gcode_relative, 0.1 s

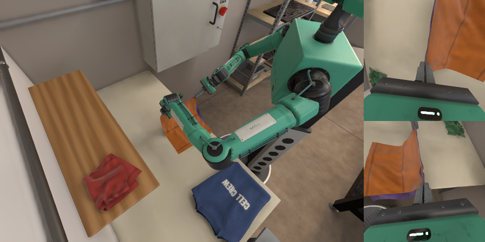R 520 -26 941, 61 39 -68, 76 -54 37, 2. L 670 187 934, 27 -27 -92, -75 54 -38, 3. Base. Camera 434 805 1776, 12 -57 -81, -96 -27 5

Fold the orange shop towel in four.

T1 G91 G1 X-3.1 Y3.0 Z0.0 A0.1 B0.1 C0.6 S0.5
T2 G91 G1 X-3.8 Y3.5 Z0.1 A-0.3 B0.1 C0.3 S0.3
M100 (base) 3.1 -2.2 -0.1
